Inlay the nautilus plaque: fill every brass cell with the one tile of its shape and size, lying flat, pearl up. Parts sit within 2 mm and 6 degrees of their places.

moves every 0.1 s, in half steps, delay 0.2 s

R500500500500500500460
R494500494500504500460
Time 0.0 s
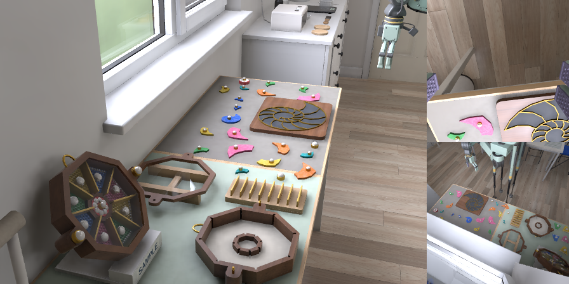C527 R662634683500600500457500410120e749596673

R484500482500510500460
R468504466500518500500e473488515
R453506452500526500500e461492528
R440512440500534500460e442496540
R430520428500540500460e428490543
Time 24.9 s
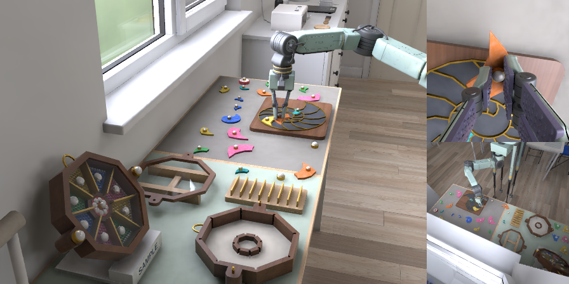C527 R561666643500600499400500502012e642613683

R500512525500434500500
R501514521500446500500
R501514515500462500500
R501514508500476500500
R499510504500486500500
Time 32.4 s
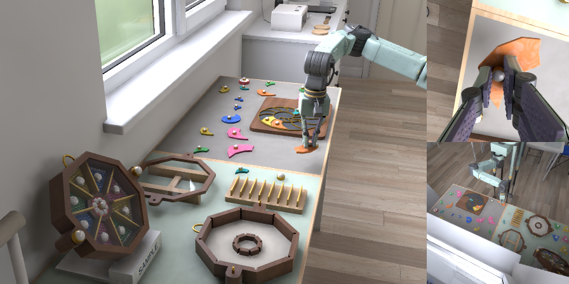C527 R579664596500600500402500522013e628606669

R518498618502570499500
R517502616501568497500
R517504616501568497500
R517506616500566500500
R516512615501566502500
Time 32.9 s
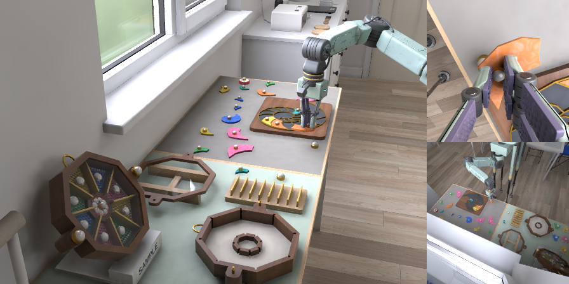C527 R584663624500600500429501571013e650604685

R514518594502556499500
R511524578502546499500
R506524551502528499500
R503522528500516500500
R502514512
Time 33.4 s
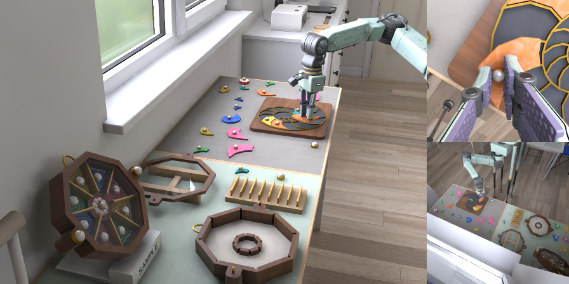C527 R587669648500600500470500596013e666604693

R501506502
hold
hold
R499506498500504500500
R499512498500506500500
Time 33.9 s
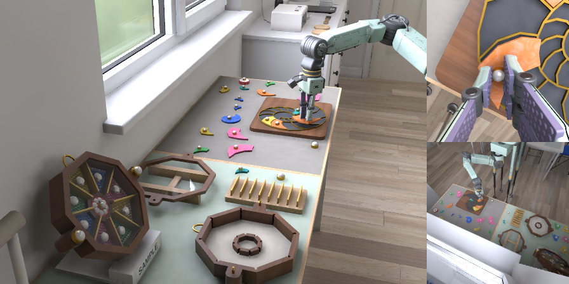C527 R587670649500600500472500596013e666605693

R499516498
R500516500500502500500
R500514500
R500510500
R500508500
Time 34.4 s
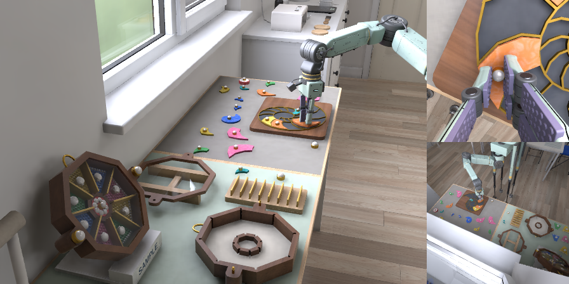C527 R587674649500600500475500597013e666607693

R500508500
R500508500
hold
hold
R500502500500500500510
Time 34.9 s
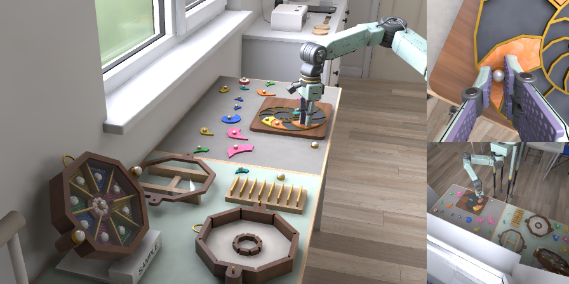C527 R587676649500600500475500597013e666607694

R500502500500500500507e501508502
hold
hold
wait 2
R500484500
R501466504500498500510
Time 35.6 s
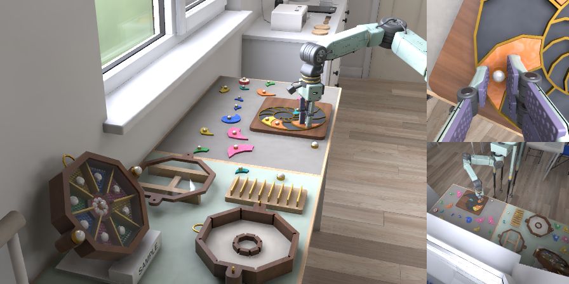C527 R587676649500600500475500597020e666608694

R506456525500492500500
R513460553500484500500
R521470584500474500500
R528482605500468500500
R532490616500466500500
